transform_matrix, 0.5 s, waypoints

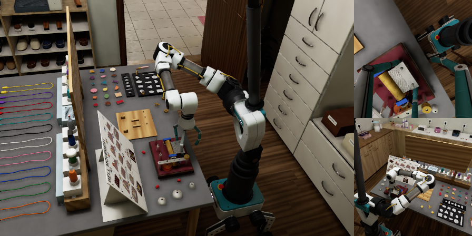R 371 -49 52, 0 0 -100, -48 88 0, 102, tips 0 -49 201, 56 32 200, -47 36 201. Base. Camera 758 982 1228, -23 -71 -67, -96 26 6
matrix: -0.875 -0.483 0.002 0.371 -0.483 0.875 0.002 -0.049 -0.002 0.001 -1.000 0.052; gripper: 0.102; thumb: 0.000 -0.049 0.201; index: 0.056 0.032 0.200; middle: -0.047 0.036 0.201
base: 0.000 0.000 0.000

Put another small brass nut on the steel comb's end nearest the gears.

matrix: -0.875 -0.483 0.004 0.370 -0.483 0.876 0.002 -0.049 -0.004 0.000 -1.000 0.052; gripper: 0.125; thumb: 0.000 -0.065 0.200; middle: -0.060 0.039 0.200
